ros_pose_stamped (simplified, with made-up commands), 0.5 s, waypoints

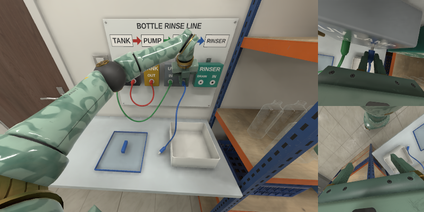R 307 -161 1274, 0 0 -100, 0 100 0, 110. L 683 188 1171, 46 7 -89, 42 -89 15, 17. Base. Head 29 34. Camera 142 42 1390, 72 40 -56, 48 -88 0
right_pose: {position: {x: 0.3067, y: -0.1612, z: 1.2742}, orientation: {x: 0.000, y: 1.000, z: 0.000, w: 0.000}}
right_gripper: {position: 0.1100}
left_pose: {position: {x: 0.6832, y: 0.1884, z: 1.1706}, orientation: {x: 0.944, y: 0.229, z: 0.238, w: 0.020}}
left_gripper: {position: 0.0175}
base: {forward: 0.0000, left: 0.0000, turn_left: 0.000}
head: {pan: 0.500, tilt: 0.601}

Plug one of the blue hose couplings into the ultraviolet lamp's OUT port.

right_pose: {position: {x: 0.3086, y: -0.1609, z: 1.2736}, orientation: {x: 0.000, y: 1.000, z: 0.000, w: -0.001}}
left_pose: {position: {x: 0.7056, y: 0.1972, z: 1.1672}, orientation: {x: 0.940, y: 0.228, z: 0.252, w: 0.017}}
left_gripper: {position: 0.0004}
base: {forward: -0.0003, left: 0.0000, turn_left: 0.000}
head: {pan: 0.497, tilt: 0.601}
